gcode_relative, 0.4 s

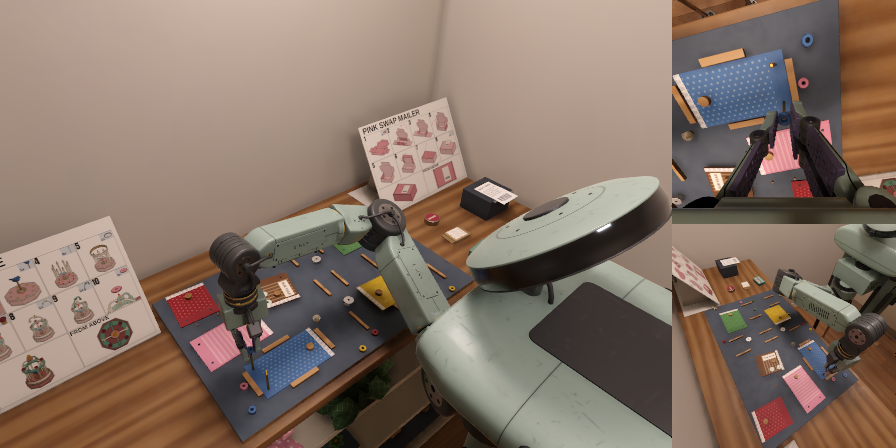R 556 269 915, 0 0 -100, 22 97 0, 15. Base. Camera -26 522 1685, 62 -51 -60, -64 -77 1

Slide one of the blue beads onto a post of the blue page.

G91 G1 X-0.4 Y0.0 Z-36.6 A0.0 B0.0 C0.0 S11.4
